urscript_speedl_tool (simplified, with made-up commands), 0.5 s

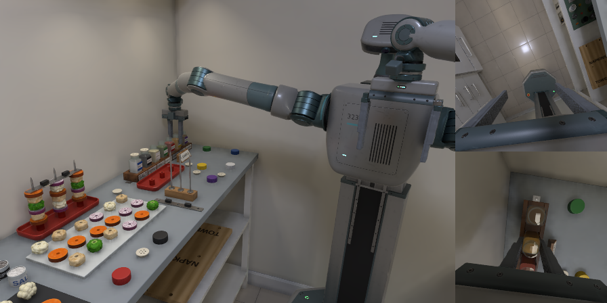R -260 490 1585, 0 100 0, 93 0 -36, 43. L 396 234 717, 0 100 0, -80 0 60, 128. Base. Camera 563, 1 32 95, 100 -2 0

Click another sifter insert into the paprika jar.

right: speedl(in_tool([0.000, 0.001, -0.022, 0.00, 0.00, 0.00]), a=5)
right: rq_move(139)
left: speedl(in_tool([0.000, 0.000, 0.000, 0.00, 0.00, 0.00]), a=5)
left: rq_move(0)
set_base([0.000, 0.000, 0.000])
